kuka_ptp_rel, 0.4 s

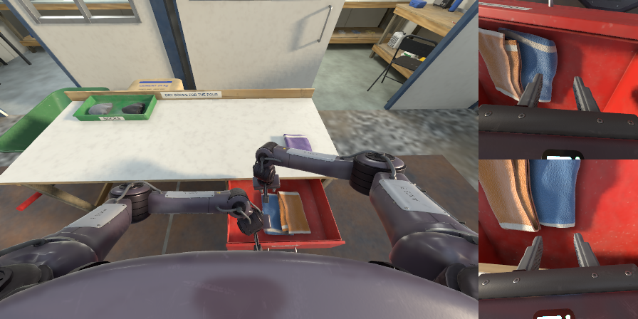R joints 62 24 -95 80 -76 -34 146, 455 -137 797, 9 -21 -97, -1 98 -21, 46. L joints 45 15 -95 99 -53 -52 153, 300 -83 796, 19 -23 -95, -1 97 -24, 46. Torso joints 806. Base. Head 0 54. Camera 128 0 1507, 58 0 -81, 0 -100 0

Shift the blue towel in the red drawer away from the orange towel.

R: PTP_REL {A1 -0.57, A2 -3.94, A3 -0.81, A4 -4.65, A5 -0.34, A6 -0.43, A7 0.11}
L: PTP_REL {A1 -1.07, A2 -6.54, A3 -0.67, A4 -7.11, A5 2.82, A6 0.41, A7 -1.76}
